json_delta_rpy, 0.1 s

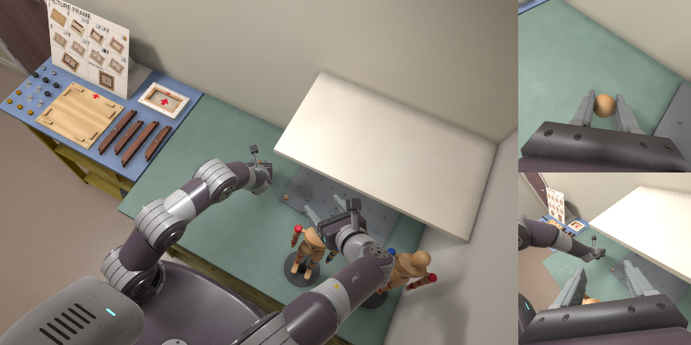R 411 -159 443, 53 62 -57, 77 -64 1, 67. L 606 131 72, 59 34 -73, 49 -87 -1, 36. Base. Camera 55 -173 1284, 39 21 -90, 49 -87 0

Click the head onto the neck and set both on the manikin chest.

{"left": {"position": {"x": -0.5, "y": -3.7, "z": 3.6}, "rotation": {"roll": 0.0, "pitch": 0.0, "yaw": -0.2}, "grip": 0.28}}
